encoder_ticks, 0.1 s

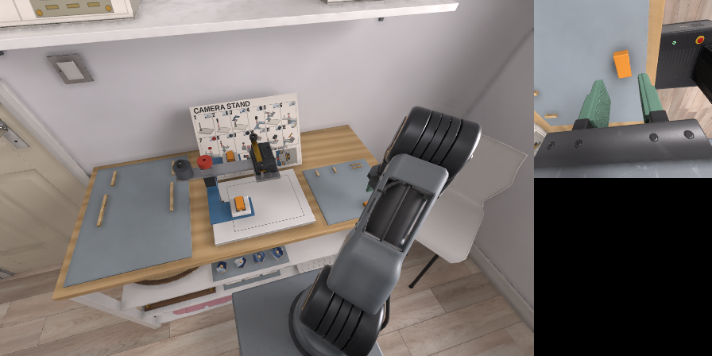R joints 48 39 100 0 42 37, 377 -353 85, 0 0 -100, -100 -8 0, 38. Torso joints 494. Base. Head -15 50. Camera 14 146 738, 62 -17 -77, -26 -97 0
2595,2487,3183,2049,2523,2474,38,494,0,0,2048,1878,2616

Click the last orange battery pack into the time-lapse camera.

2594,2494,3183,2049,2515,2475,38,494,0,0,2048,1879,2616
